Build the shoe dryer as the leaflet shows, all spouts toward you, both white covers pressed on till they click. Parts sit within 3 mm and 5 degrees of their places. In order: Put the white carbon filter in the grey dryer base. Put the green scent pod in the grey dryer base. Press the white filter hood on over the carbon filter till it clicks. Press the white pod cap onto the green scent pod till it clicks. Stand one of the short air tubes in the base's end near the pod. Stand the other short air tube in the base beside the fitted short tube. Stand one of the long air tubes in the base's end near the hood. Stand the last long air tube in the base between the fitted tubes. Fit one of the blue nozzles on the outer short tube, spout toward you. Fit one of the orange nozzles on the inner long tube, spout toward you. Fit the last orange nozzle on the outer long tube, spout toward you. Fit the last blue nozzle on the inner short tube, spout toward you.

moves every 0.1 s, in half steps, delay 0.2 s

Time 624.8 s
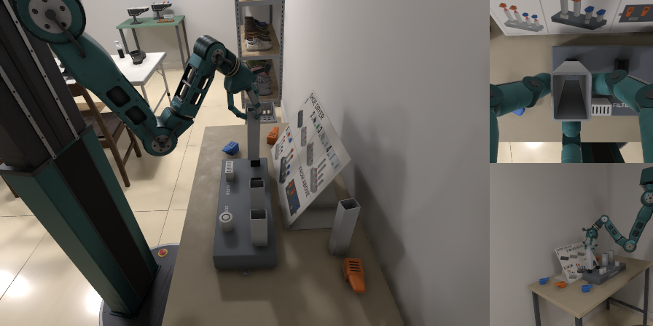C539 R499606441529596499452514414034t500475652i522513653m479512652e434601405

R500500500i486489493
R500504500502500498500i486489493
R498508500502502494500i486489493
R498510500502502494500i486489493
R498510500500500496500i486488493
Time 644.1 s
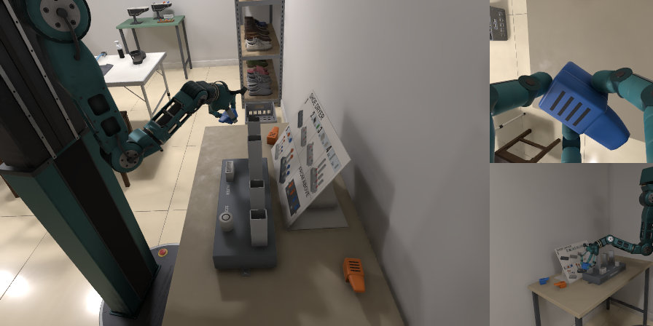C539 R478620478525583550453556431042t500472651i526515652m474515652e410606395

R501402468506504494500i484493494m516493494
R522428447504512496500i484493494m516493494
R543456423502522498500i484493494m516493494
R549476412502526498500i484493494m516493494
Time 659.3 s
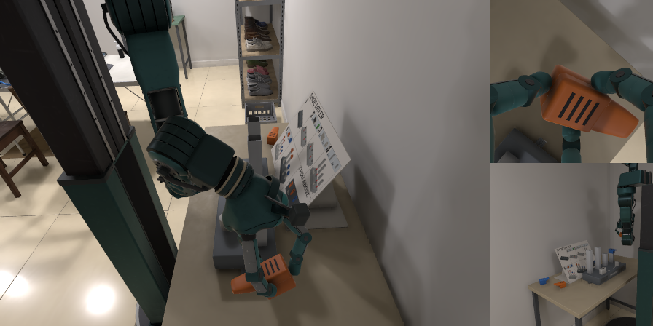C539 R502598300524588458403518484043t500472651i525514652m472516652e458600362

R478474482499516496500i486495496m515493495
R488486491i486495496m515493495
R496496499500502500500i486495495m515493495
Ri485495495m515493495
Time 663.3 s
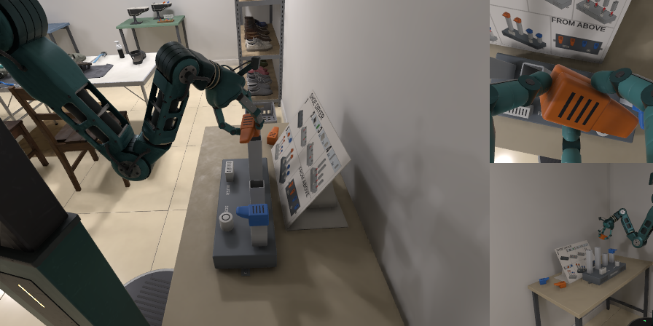C539 R498590398549587509476523406043t500472652i525514652m473516652e428598378

Ri485497495m516494494 B529500524
Ri485497495m516494494 B542501538
R502504516i485497495m516494494 B551502546
R500502514i485497495m516494494 B558502549
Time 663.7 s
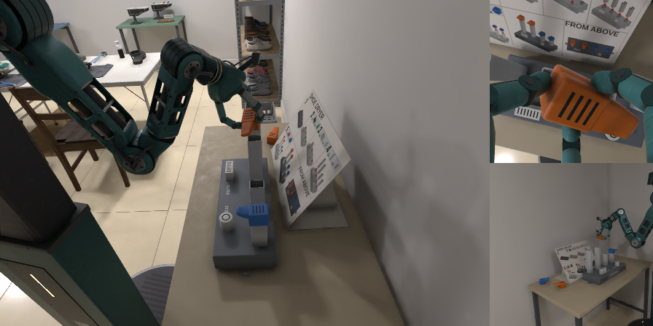C539 R499590413548587512480524405043t500472652i525514652m473516651e430598391

Ri485497495m516494494 B560503550
Ri485497495m516494494 B557503549
Ri485497495m516494494 B552503544
Ri485497495m516494494 B542502535
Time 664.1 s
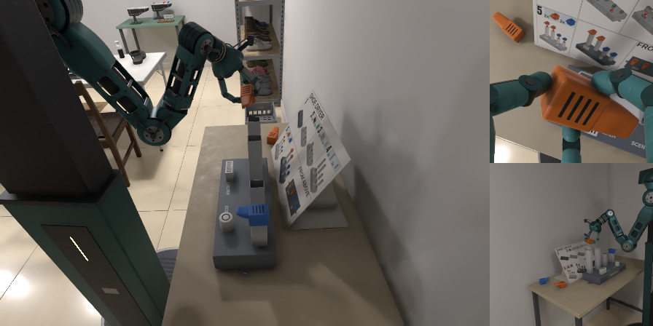C539 R495590455546587518493523403043t500472652i525515652m473516651e430598422

Ri485497495m516494494 B530502525
R500498492i485497495m516494494 B516502514
R501498488i485497495m516494494 B506501501
Rt500506498i485497495m516494494 B505501488
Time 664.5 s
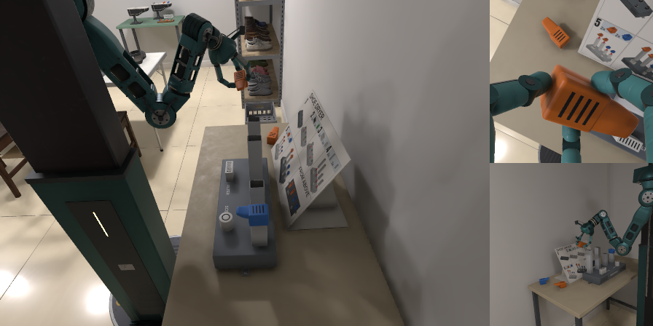C539 R490590478545587521501523403043t500472652i525514652m473516651e428598439

Ri485497495m516494494 B510501476
R501500502i485497495m516494494 B516501464
Ri485497495m516494494 B522500454
Ri485497495m516494494 B527500445
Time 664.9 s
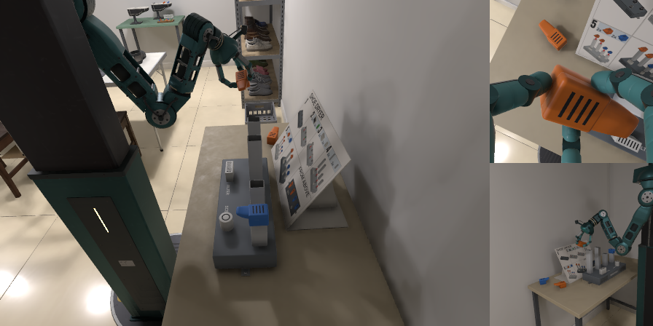C539 R494590474546587519496524403043t500471652i525514652m473516651e430598440

Ri485497495m516494494 B531500438
R500500496i485498495m516494494 B533499431
Ri485498495m516494494 B536498424
Ri484498495m516494494 B538498421
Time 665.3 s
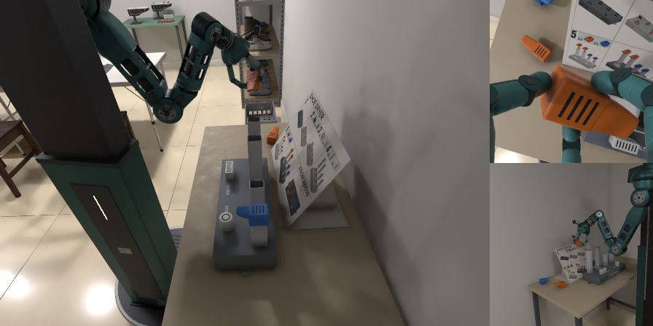C539 R505590469549587510479523405043t500471652i525515652m473516651e436598446

Ri484498495m517494494 B538498421
R502500502i484498495m516494494 B538498420
R502500498500502500500i484498495m516494494 B538498421
Ri484498495m516494494 B536498424
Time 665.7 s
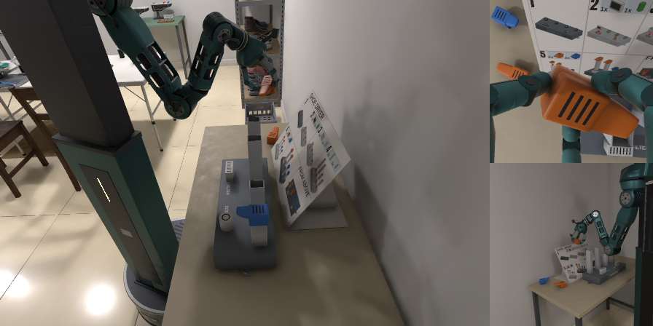C539 R518590458550587499457523413043t500471652i525515652m473516651e445598452

Ri484498495m516494494 B533498429
Ri484498495m516494494 B530498436
Ri484498495m516494494 B526498446
R498498501i484498495m517494494 B521499456
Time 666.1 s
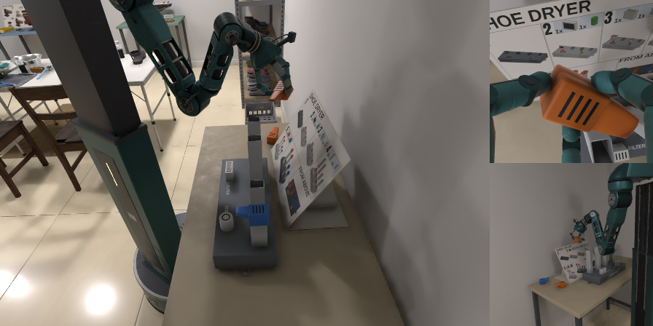C539 R526590446548587488439523424043t500471652i525515652m473516651e454599456

Ri484498495m517494494 B516499468
Ri484498495m516495494 B510499479
R497500499i484498495m516495494 B505499491
R498500501500498500500i484498495m517495494
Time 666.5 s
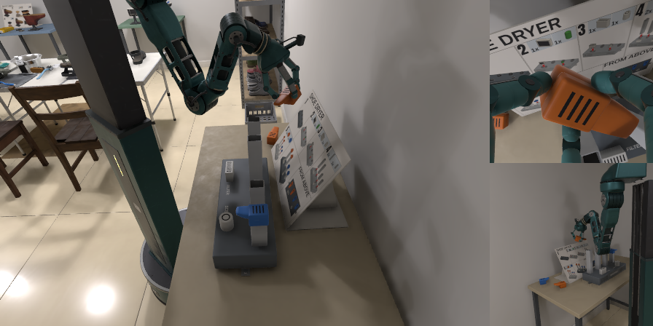C539 R529590439547587483431523431043t500471652i525515652m473516651e458598456

Ri484498495m517494494
Ri484498495m517495494
Ri484498495m516495494
Ri484498495m516495494
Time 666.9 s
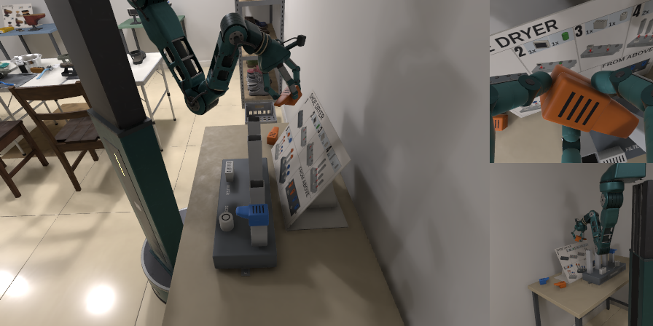C539 R529590439547587483432523431043t500471652i525515652m473516651e459599457

Ri484498495m517495494
Ri484498495m517495494
Ri484498495m517495494
Ri484498495m517495494
Ri484498495m517495494
